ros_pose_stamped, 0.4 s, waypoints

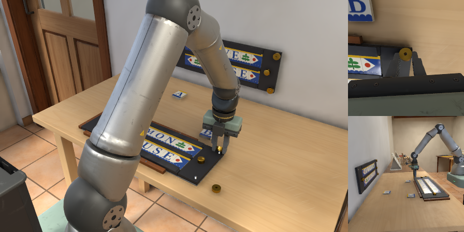R 518 -16 896, 0 1 -100, 18 -98 -1, 23. Base. Camera -206 -361 1512, 69 50 -53, 59 -81 0
pose: {position: {x: 0.5183, y: -0.0163, z: 0.8955}, orientation: {x: -0.996, y: -0.091, z: -0.001, w: 0.004}}
gripper: {position: 0.0232}
base: {forward: 0.0000, left: 0.0000, turn_left: 0.000}

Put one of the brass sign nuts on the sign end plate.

pose: {position: {x: 0.5186, y: -0.0167, z: 0.8935}, orientation: {x: -0.998, y: 0.055, z: 0.000, w: -0.001}}
gripper: {position: 0.0002}
base: {forward: 0.0000, left: 0.0004, turn_left: 0.000}
